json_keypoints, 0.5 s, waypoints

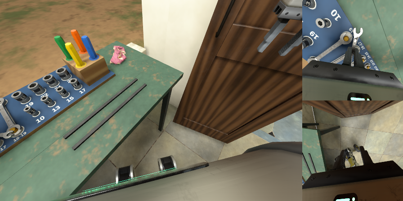R 330 -409 215, 0 0 -100, -51 -86 0, 43. L 311 427 68, 0 0 -100, -99 14 0, 9. Base. Head -12 55. Camera 110 -15 388, 56 -12 -82, -21 -98 0
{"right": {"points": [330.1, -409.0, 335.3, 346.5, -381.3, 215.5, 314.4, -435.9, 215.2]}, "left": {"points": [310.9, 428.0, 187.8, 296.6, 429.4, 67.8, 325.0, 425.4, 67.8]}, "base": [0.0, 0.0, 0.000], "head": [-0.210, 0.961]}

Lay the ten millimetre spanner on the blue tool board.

{"right": {"points": [330.1, -408.9, 335.3, 346.6, -381.3, 215.4, 314.4, -436.0, 215.2]}, "left": {"points": [277.3, 518.4, 188.0, 268.8, 523.2, 68.0, 285.9, 512.9, 68.0]}, "base": [0.1, 0.1, 0.000]}
